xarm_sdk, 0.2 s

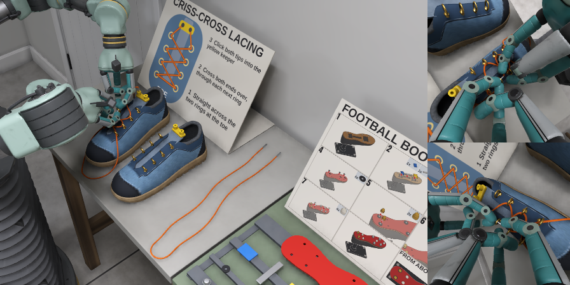R 494 47 105, 64 42 -65, -57 -31 -76, 18, tips 0 24 115, 12 6 146, -12 7 146. L 512 64 109, -12 -44 -89, -90 -32 29, 10, tips 0 -28 100, 5 -1 144, -5 -2 144. Base. Camera 423 -1027 1000, 22 68 -70, 95 -31 0
right.set_servo_cartesian([494.4, 47.5, 105.1, -130.4, 2.6, -58.9])
right.set_gripper_position(108)
right.move_thumb(0.0, 24.3, 114.7)
right.move_index(11.5, 6.2, 146.4)
right.move_middle(-11.8, 7.1, 146.4)
left.set_servo_cartesian([512.1, 63.9, 108.8, 162.1, -21.0, -63.7])
left.set_gripper_position(61)
left.move_thumb(0.0, -28.5, 100.3)
left.move_index(5.4, -1.0, 144.5)
left.move_middle(-5.1, -1.8, 144.5)
base.move(0.0, 0.0, 0.0)

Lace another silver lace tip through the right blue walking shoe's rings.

right.set_servo_cartesian([477.3, 40.4, 115.8, -130.3, 2.6, -58.9])
right.set_gripper_position(109)
right.move_index(11.9, 6.5, 146.6)
right.move_middle(-12.3, 7.5, 146.4)
left.set_servo_cartesian([510.8, 63.1, 108.2, 162.0, -20.9, -63.7])
left.set_gripper_position(121)
left.move_thumb(0.0, -28.4, 100.4)
left.move_index(-13.5, 0.3, 133.4)
left.move_middle(11.9, 3.5, 133.4)
base.move(0.0, 0.2, 0.0)
